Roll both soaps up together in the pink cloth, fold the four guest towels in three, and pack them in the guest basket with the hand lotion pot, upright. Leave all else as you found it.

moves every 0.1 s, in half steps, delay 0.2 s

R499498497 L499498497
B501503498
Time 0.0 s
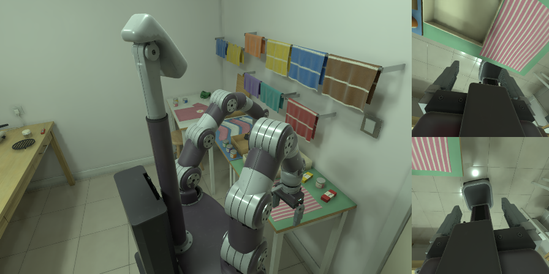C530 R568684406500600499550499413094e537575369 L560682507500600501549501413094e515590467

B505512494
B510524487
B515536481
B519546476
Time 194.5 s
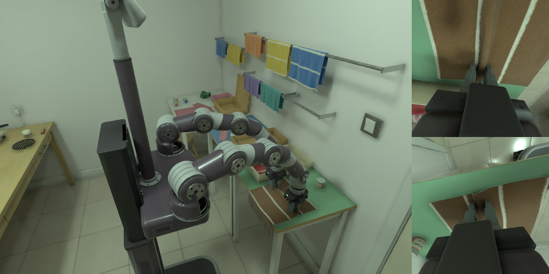C530 R596732454500600500404500470023e551627430 L583731497501600500404501471023e532627491

hold
hold
hold
hold
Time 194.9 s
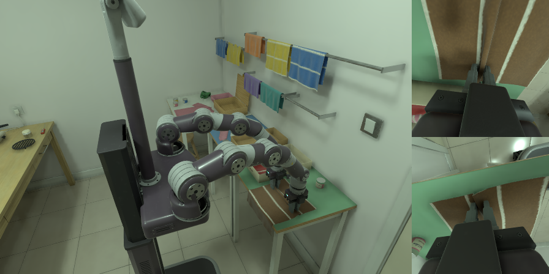C530 R596732454500600500404500470017e551627430 L583731497500600500404500471017e532628491

hold
hold
hold
hold
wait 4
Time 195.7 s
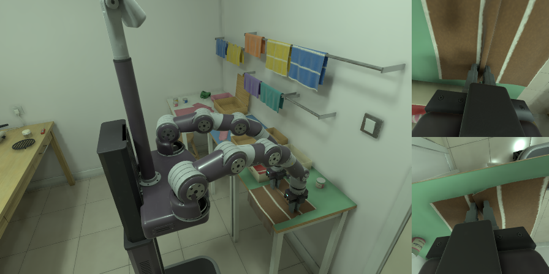C530 R596732454500600500404500470017e551627430 L583731497500600500404500471017e532628491

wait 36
R498502499500500500494 L496504500500500500494
hold
R498502499500500500497
hold
R498502499500500500497
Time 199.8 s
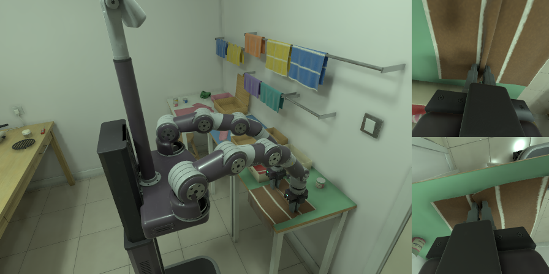C530 R596732454500600500404500470011e551627430 L583731497500600500404500471017e532627491

L498504499500500500497
R498502499500500500505
hold
hold
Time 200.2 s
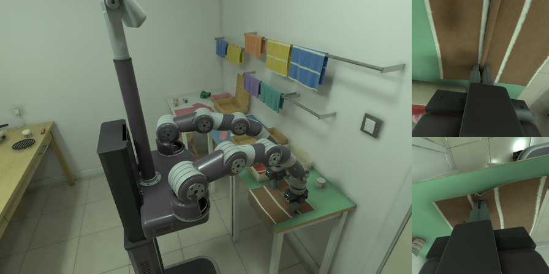C530 R596732454500600500404500470005e551627430 L583731497500600500404501471009e532627491

hold
R498502499500500500497 L496504500500500500497
hold
R498502499500500500497
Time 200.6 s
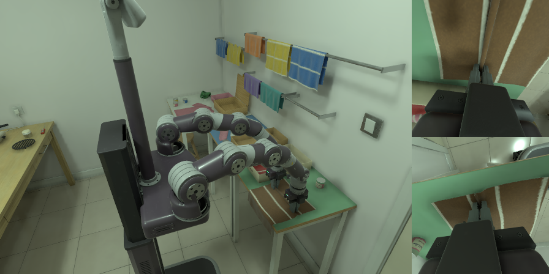C530 R596732454500600500404500470008e551627430 L583731497501600500404501471008e532627491

hold
hold
R496502498500500500504
hold
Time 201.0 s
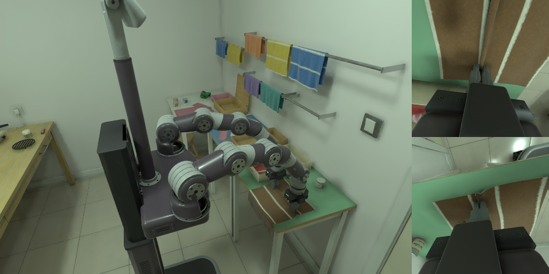C530 R596732454500600500404500470002e551627430 L583731497501600500404501471008e532627491

hold
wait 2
R496496498500502500500 L496498498
R496488498500504500500 L496492498499502502500
R498476499 L496482498
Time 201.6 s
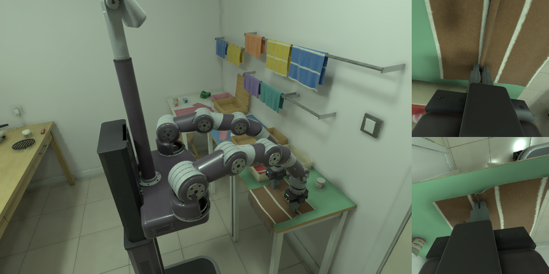C530 R596732454500600500404500471002e551627430 L583731497500600500404500471008e532627491

R496468498 L496474500
R496464500 L494470499
R496466500 L493470497500498500500
R496466498500498500500 L495470498
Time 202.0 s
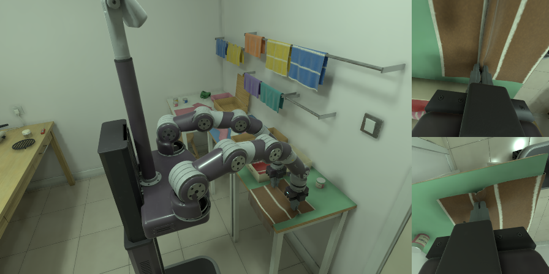C530 R595728454500600500404500472002e550623430 L583728497500600500404500472008e532624491

R496466498 L495470498500498500500
R495460498500496500500 L491464496500496500500
R492454499498494499500 L487454494498494499500
R490446498497492501500 L479448493497492501500
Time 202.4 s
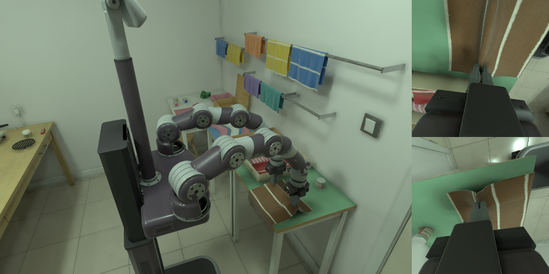C530 R595721454500600500404501471002e550616430 L582722497500600500404500470008e531617491

R488444497497490501500 L473446492497490501500
R488444497496488498500 L470446489498488499500
R486444498496486498500 L468448488496486498500
R486446498496486500500 L468448488496486500500
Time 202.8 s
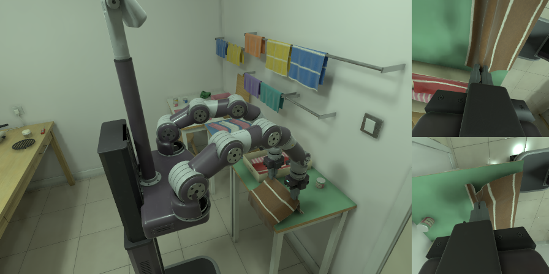C530 R593708453501600499407501463002e547603429 L577710495501600498407500463008e528602490

R487448499494486499500 L467448490496486500500
R489448500495486498500 L468448488496484500500
R489448500496484498500 L468448488496484500500
R490448498496484498500 L469448486496484498500
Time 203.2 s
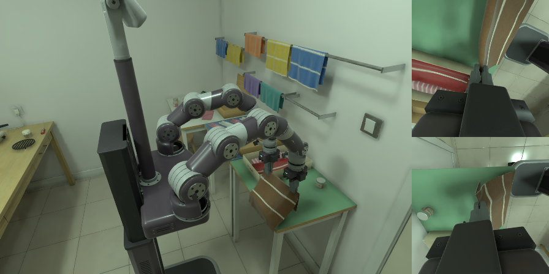C530 R591698453503600496411500455002e544596429 L571700493503600496411500455008e524593490

R493448497496482498500 L470448483496482498500
R495448498495482498500 L471448481496482498500
R495448496495480498500 L472448479496482500500
R498450495496480498500 L474450475496480498500
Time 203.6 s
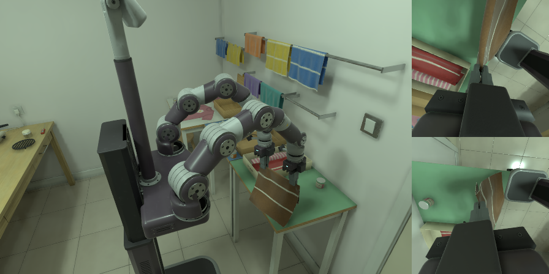C530 R590687453505600494417501444002e540588428 L565689490505600493418501443008e517581489

R499452493496480498500 L475450474496478498500
R500452491495478496500 L476452470496478498500
R501452494495476496500 L477452468495478498500
R502454495497476497500 L478454466495476498500
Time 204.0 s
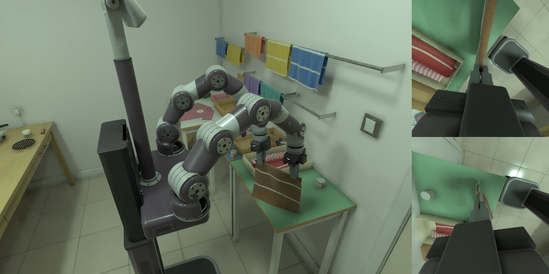C530 R590676452509599492428500430002e535579426 L559678484509599492429500430008e507569486

R506456496497476497500 L480456467496474498500
R509460500497474497500 L484460467497474497500
R510464502497472497500 L488464468497472497500
R509468504497472497500 L490468469497472497500
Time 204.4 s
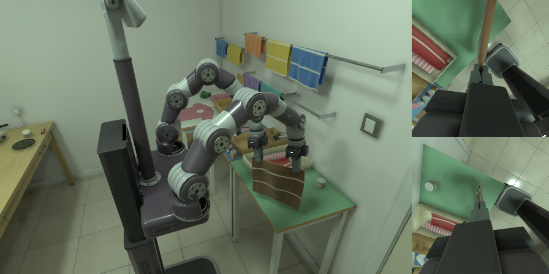C530 R591667451513599492442501418002e532575425 L556669477513599491443500418008e499562482

R509470504498474495500 L490470469498474499500
R510472507498474495500 L490472469499474497500
R508476506498472495500 L491476470499474497500
R506482507499474497500 L495482472499476497500
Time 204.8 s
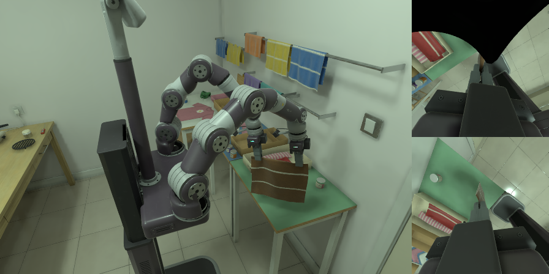C530 R593661452517598493458501409002e531573424 L554663471516598492458500409008e494559480

R506486507499480497500 L495488476498478499500
R505492504499484497500 L495494481498484499500
R503496503499488497500 L497496488498490499497
R499498502 L497496492
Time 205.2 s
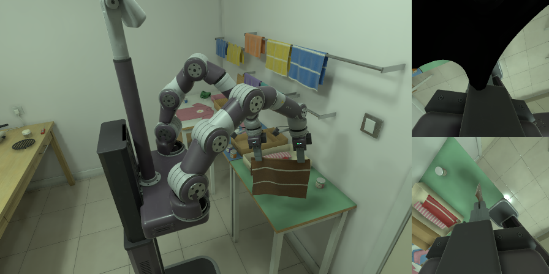C530 R595658454520598495474500404002e530572424 L553660465519598495475500403008e491557477

L497498497500498500500
hold
hold
hold
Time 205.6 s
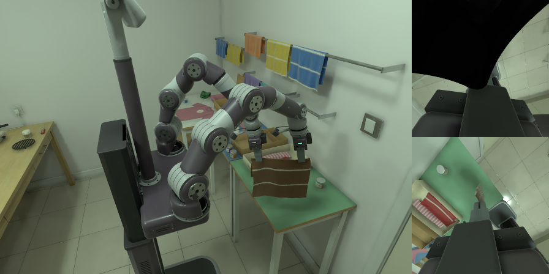C530 R596658454521598495478500403002e530571424 L553660464520598495478499402007e490557476

hold
hold
hold
hold
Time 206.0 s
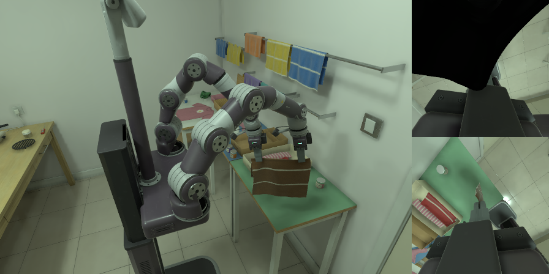C530 R596658454520598495477500403002e530571424 L553660464520598495478499402007e490557476

hold
hold
hold
hold
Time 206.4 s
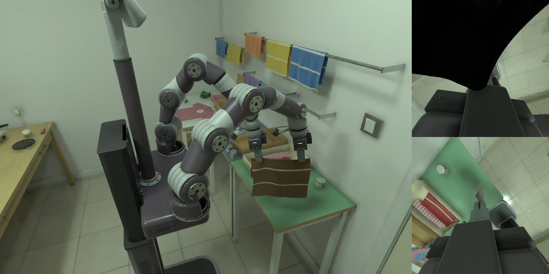C530 R596658454520598495477500403002e530571424 L553660464520598495478499402007e490557476

hold
hold
hold
hold
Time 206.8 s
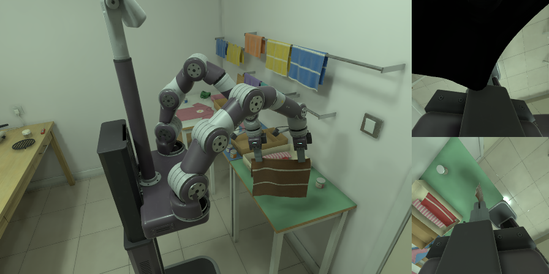C530 R596658454520598495477500403002e530571424 L553660464520598495478499402007e490557476

hold
hold
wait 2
B502500504
B508501514
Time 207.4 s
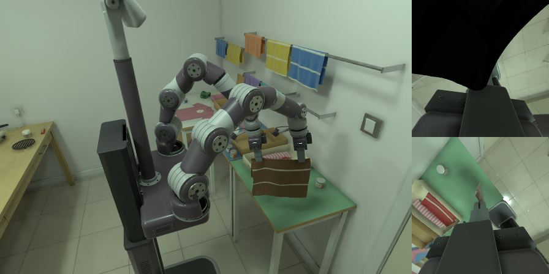C530 R596658454520598495477500403002e530571424 L553660464520598495478499402007e490557476

B517502529
B525504543
B532505555
B537506565
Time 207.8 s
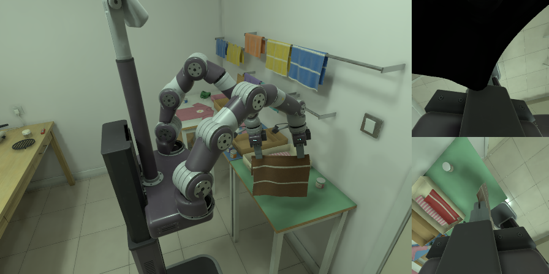C530 R598657464521598497483500401002e534572428 L555659471520598497484500401007e492557479

B540507572
B542508574
B542508573
B540507570
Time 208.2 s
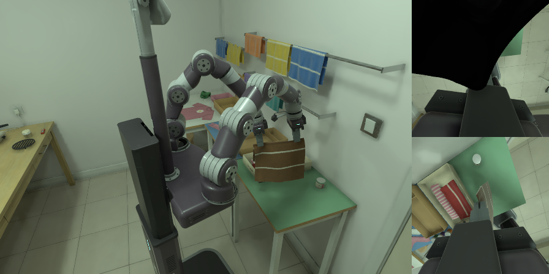C530 R604658505521598501505500400002e550572458 L561660503520598501506499400007e497557497

B536506564
B530505553
L495496496 B523504541
B515503527
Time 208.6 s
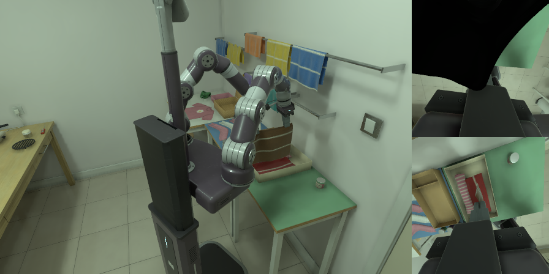C530 R602658540520598505524500403002e557571483 L559660530520598504525499403007e498557511

B507501513
hold
hold
hold
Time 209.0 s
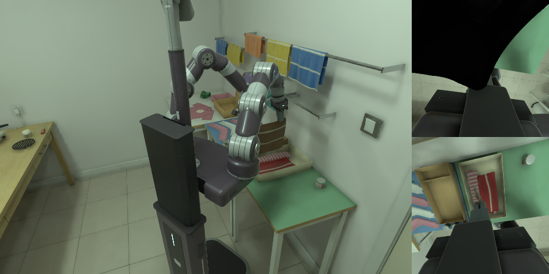C530 R599658549520598506529500404002e558571490 L557660537520598505530499405007e497557515

hold
hold
hold
hold
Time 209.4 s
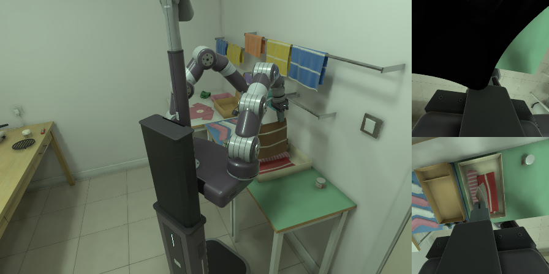C530 R600658549520598506529500404002e558572490 L558660536520598505530499405007e497557515

hold
hold
hold
hold
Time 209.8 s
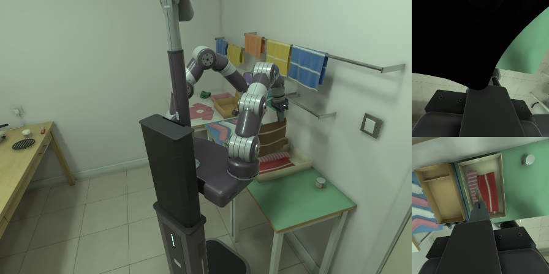C530 R599658549520598506529500404002e558571490 L558660536520598506530499405007e497557515

hold
hold
hold
hold
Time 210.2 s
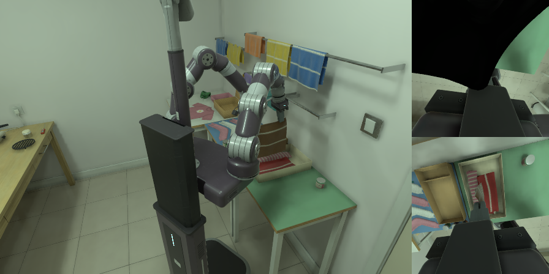C530 R599658549520598506529500404002e558571490 L558660536520598505530499405007e497557515

hold
hold
hold
hold
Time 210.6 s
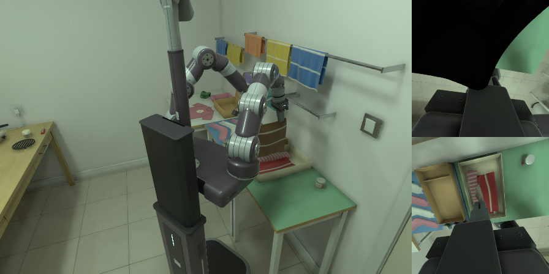C530 R599658549520598506529500404002e558571490 L558660536520598505530499405007e497557515

hold
hold
hold
hold
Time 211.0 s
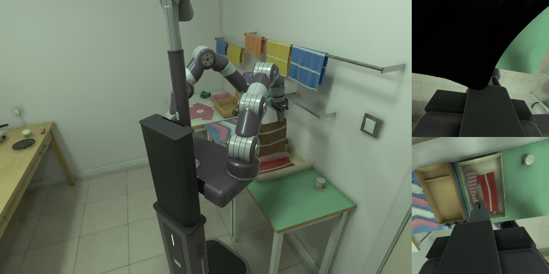C530 R599658549520598506529500404002e558571490 L558660536520598505530499405007e497557515

hold
hold
hold
hold
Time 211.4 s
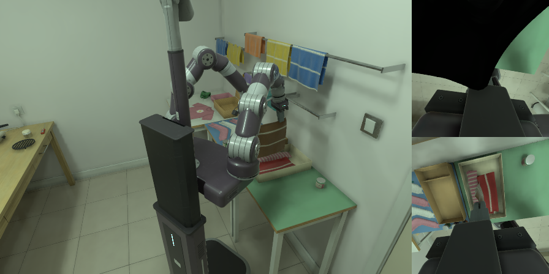C530 R599658549520598506529500404002e558571490 L558660536520598505530499405007e497557515

hold
hold
hold
hold
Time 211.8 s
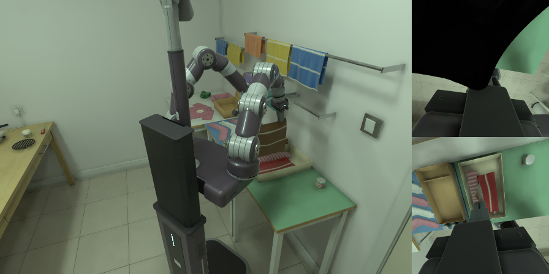C530 R599658549520598506529500404002e558571490 L558660536520598505530499405007e497557515

hold
hold
hold
hold
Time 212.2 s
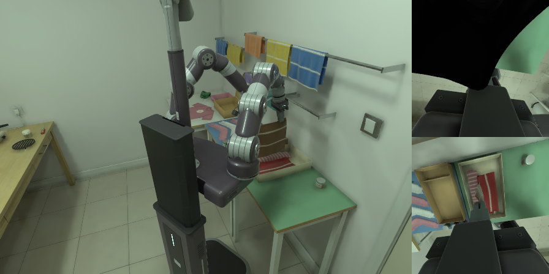C530 R599658549520598506529500404002e558571490 L558660536520598505530499405007e497557515

hold
hold
hold
hold
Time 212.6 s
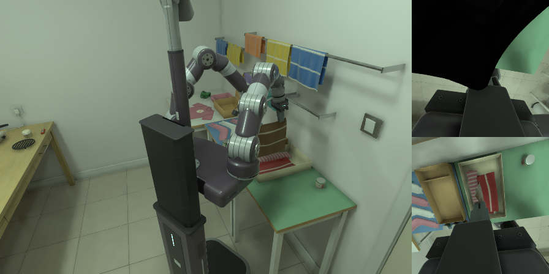C530 R599658549520598506529500404002e558571490 L558660536520598505530499405007e497557515

hold
hold
hold
hold
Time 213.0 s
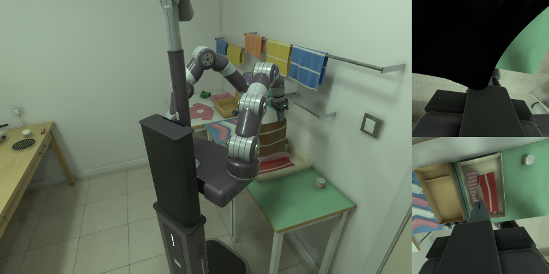C530 R599658549520598506529500404002e558571490 L558660536520598505530499405007e497557515

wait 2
R504498502 L504500502500502500500
R509500504500502500500 L508500506
R515502506500504500500 L513502510502504501500
R518504508500504500500 L519502513502506501500
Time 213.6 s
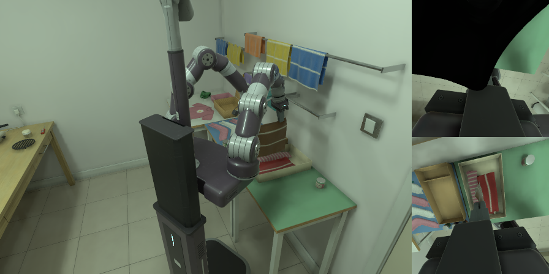C530 R600658549520598506529500404002e558572490 L558660536520598505529499404007e498557515

R520506509 L519506513
R520508509502502501500 L519506513500504500500
R518510508502504501500 L517510512
R515512506 L515514511500502500500
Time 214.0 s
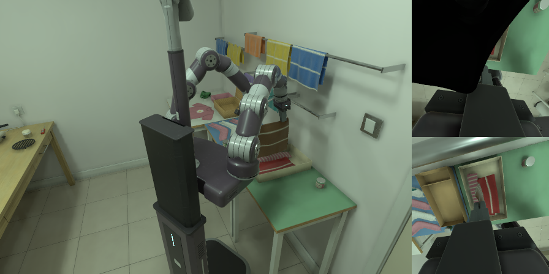C530 R604659551520598505527500404002e561575492 L562661539519598505526500404007e501559517

R511516505499500502500 L509518508
R507522503499500502500 L505522504
R504526502 L504524502501500503500
R500526500500500500500 L502528501
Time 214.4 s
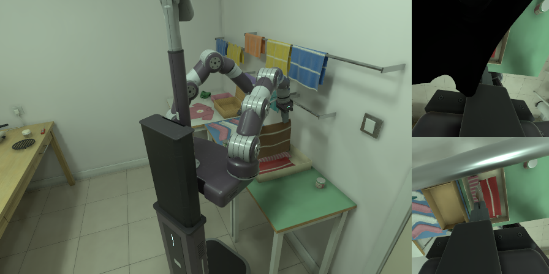C530 R607662553518598505525500403002e563579494 L565664542518598505525500403007e505562520

R498528499 L500528500
R500526500501500503500 L498526499500500500500
R500526500 L498526499499500502500
R499526497499500502500 L499526497
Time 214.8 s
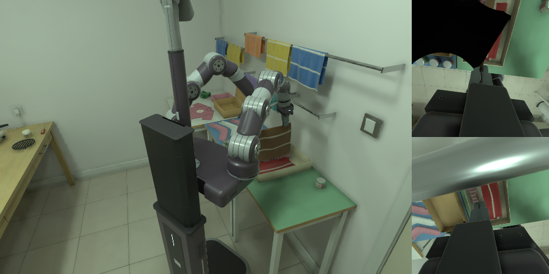C530 R608668553518598504525500403002e565583496 L566670542517598505525500403007e509566521

R501528494499500502500 L501526494499500502500
R502526490 L502526490
R503524484499500502500 L503526484499500502500
R504522480499500502500 L504522480501500503500
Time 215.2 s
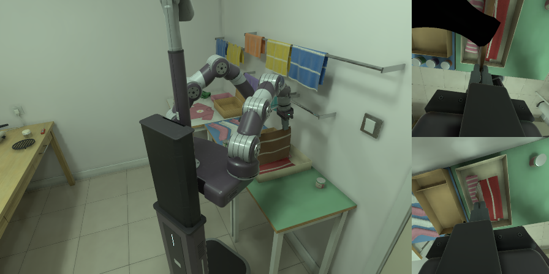C530 R608674553516599504524500403002e566586497 L566676542516599504525500403007e512569522

R507522479501500503500 L505520478501500503500
R505520478498500504500 L504520480499500502500
R505520478 L504520480499502502500
R505520478499500502500 L504522480499500502500
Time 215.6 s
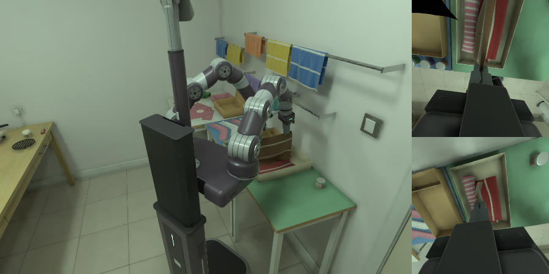C530 R610680549514599504524500403002e568587497 L568682538514599504525501403007e516573521

R505520478 L505520478499500502500
R507520479499500502500 L506520476
R505520478 L505520478499500502500
R505518478 L505520478
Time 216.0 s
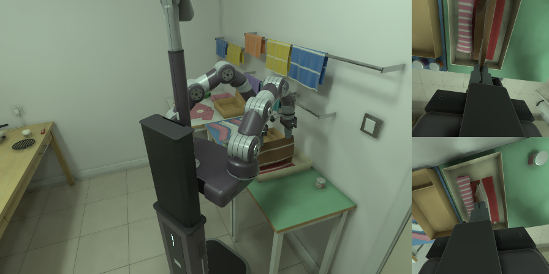C530 R611685544512599503524500403002e571589495 L569687534512599503524500403007e520577519

R506518476499500502500 L506518476499500502500
R506518476 L506518476
R506518476 L506518476499500502500
R506518476 L505518478
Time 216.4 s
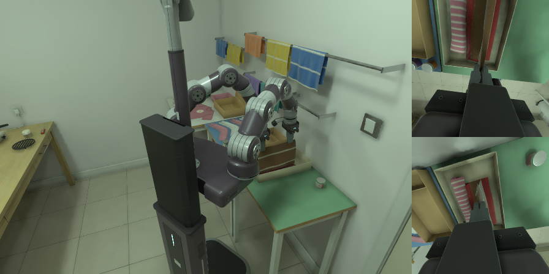C530 R613690540510599502524500403002e573590494 L571691529510599503525500403007e523580517

R508516477501500503500 L506518476
R506516476 L504518476
R506516476 L506516476499500502500
R506516476 L506516476
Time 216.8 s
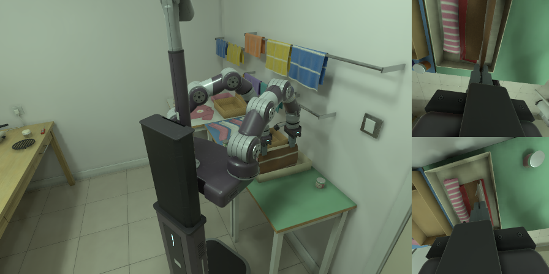C530 R615693535509600502524500403002e575591493 L573695525509600503525500403007e525583515

R506516476499500502500 L506516476
R508518477 L503518477499500502500
R506518481 L504516480
R503514484 L503516484
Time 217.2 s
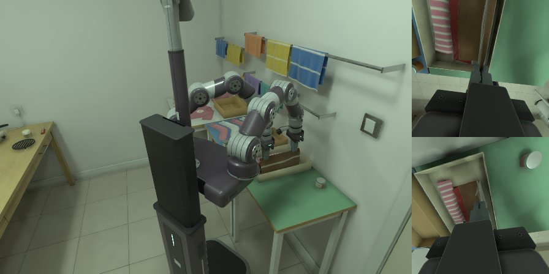C530 R616697530508600502524500403002e578592491 L574699520508600502525500403007e528586512

R501510487 L501512487
R501506492500498500500 L500506491
L497502497
R498498499
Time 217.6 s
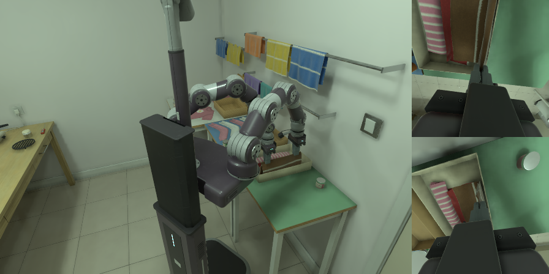C530 R618701527507600502524500403002e579594490 L576703516507600502525500403007e530590510

hold
hold
hold
R497498501
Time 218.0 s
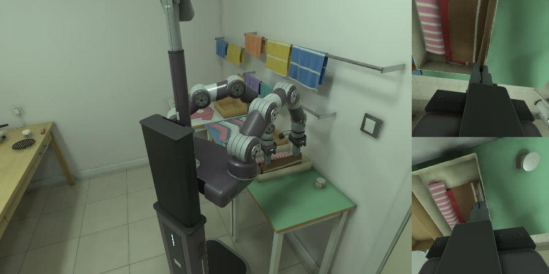C530 R618702526507600502525500403002e580594490 L576703516507600502525500403007e530590510

R497498503 L497500501
hold
hold
hold
